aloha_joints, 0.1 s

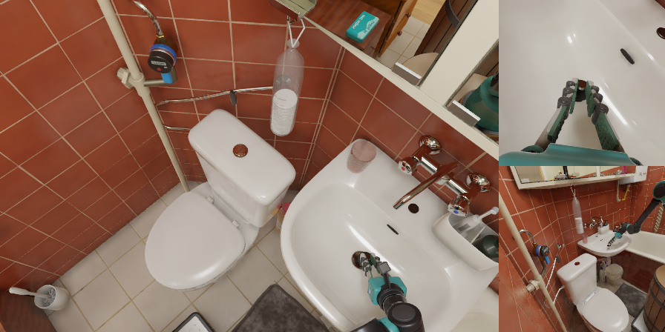R joints 17 42 147 43 74 -74, 914 -86 763, 46 54 -71, 76 -65 0, 16. Camera 524 -7 1838, 28 32 -90, 74 -67 -1
[0.303, 0.730, 2.558, 0.745, 1.290, -1.283, 0.14]

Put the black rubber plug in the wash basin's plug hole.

[0.302, 0.741, 2.567, 0.745, 1.289, -1.282, 0.00]
